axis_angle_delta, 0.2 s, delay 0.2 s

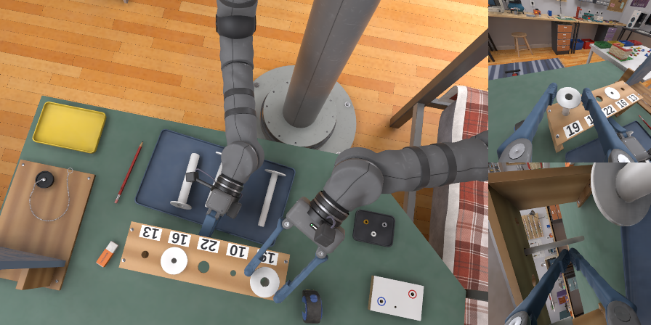R 654 -255 67, 93 -28 -24, -23 7 -97, 0. L 676 -98 245, 78 -48 -40, -53 -85 -2, 53. Camera 647 -154 979, -24 -3 -97, -16 99 1

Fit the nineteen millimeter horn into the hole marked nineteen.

right position: 0.0 0.0 0.0; gripper: 0.1
left position: -0.1 0.0 -5.9; rotation: -0.56 -0.83 -0.05 0.1; gripper: 4.4
